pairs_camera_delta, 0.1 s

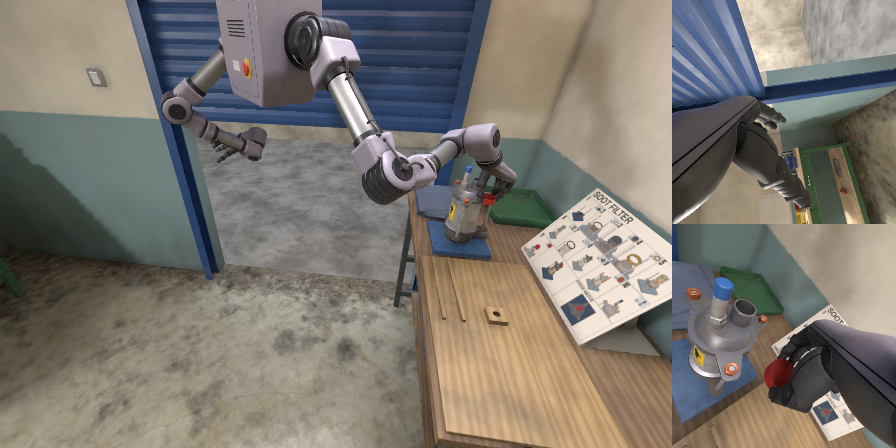R 466 -82 945, -2 84 54, 93 -19 33, 37, tips 15 21 124, 23 72 125, 5 73 125, -12 43 56, -28 40 51. L -522 -309 1362, -84 54 5, 37 64 -68, 96, tips 15 12 123, 26 -105 124, 5 -106 125, -16 -106 122, -40 -102 103. Base. Camera 1543, 1 -84 -54

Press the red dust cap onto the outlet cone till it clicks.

R: position x=+23 y=-56 z=+30 rotation rx=+0.6 ry=-9.1 rz=-6.2 grip=-15 thumb thumb_x=+4 thumb_y=+34 thumb_z=-12 index index_x=-1 index_y=-18 index_z=-5 middle middle_x=+0 middle_y=-18 middle_z=-7 ring ring_x=+0 ring_y=-1 ring_z=+1 little little_x=+0 little_y=+0 little_z=+0 | L: position x=+0 y=+0 z=+0 rotation rx=+0.0 ry=+0.0 rz=-0.1 thumb thumb_x=+0 thumb_y=+0 thumb_z=+0 | base forward=+0 left=+0 turn_left=+0.0
